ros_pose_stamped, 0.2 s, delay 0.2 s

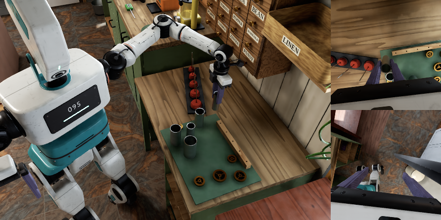R 300 -310 396, -1 0 -100, -22 -97 0, 128. L 313 607 156, 0 0 -100, 89 -45 0, 32. Base. Camera 852 -265 1128, -49 48 -72, 71 70 -2
right_pose: {position: {x: 0.2999, y: -0.3098, z: 0.3965}, orientation: {x: -0.994, y: 0.113, z: 0.003, w: 0.000}}
right_gripper: {position: 0.1280}
left_pose: {position: {x: 0.3127, y: 0.6070, z: 0.1562}, orientation: {x: -0.850, y: -0.526, z: 0.000, w: 0.003}}
left_gripper: {position: 0.0321}
base: {forward: 0.0000, left: 0.0000, turn_left: 0.000}

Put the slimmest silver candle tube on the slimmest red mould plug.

right_pose: {position: {x: 0.2999, y: -0.3100, z: 0.3964}, orientation: {x: -0.994, y: 0.113, z: 0.003, w: 0.000}}
left_pose: {position: {x: 0.2705, y: 0.6332, z: 0.2166}, orientation: {x: -0.823, y: -0.568, z: -0.001, w: 0.003}}
left_gripper: {position: 0.0222}
base: {forward: -0.0003, left: 0.0000, turn_left: 0.000}
